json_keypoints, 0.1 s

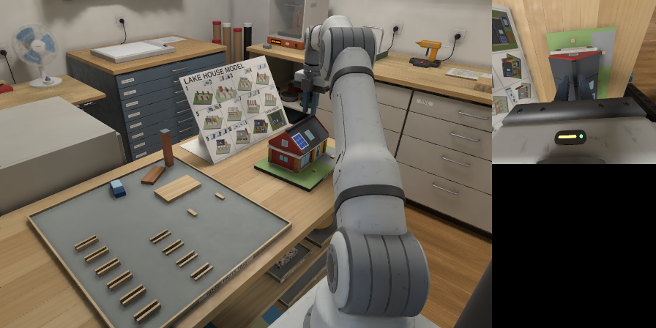R 568 -500 168, 0 0 -100, -99 -15 0, 19. Base. Camera -56 345 585, 63 -57 -52, -67 -74 1
{"arm": {"points": [567.3, -500.5, 287.9, 586.7, -497.6, 168.0, 548.6, -503.3, 167.9]}, "base": [0.0, 0.0, 0.000]}

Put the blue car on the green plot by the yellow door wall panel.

{"arm": {"points": [584.9, -455.5, 304.0, 607.5, -452.2, 184.0, 562.2, -458.0, 184.0]}}
